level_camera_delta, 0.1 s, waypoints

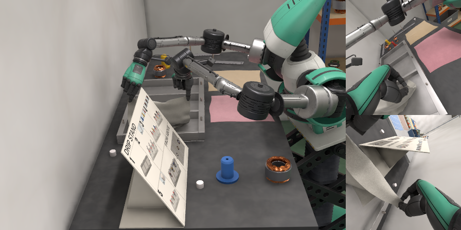R -216 683 1472, -43 90 1, -6 -2 -100, 0, tips 15 41 124, 16 56 125, 6 45 63, -10 43 56, -22 42 51. L 8 687 1459, 0 100 0, 3 0 -100, 0, tips 15 -40 123, 16 -55 124, 6 -45 63, -10 -43 56, -22 -42 51. Base. Camera 845, -3 46 89, 100 7 0

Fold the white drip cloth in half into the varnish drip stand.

R499490497502500500500t501505498i501493498m500500500r501500499l501500500 L500489497498491500500t501488496i502512496m500500500r500500500l501501500 B500500500
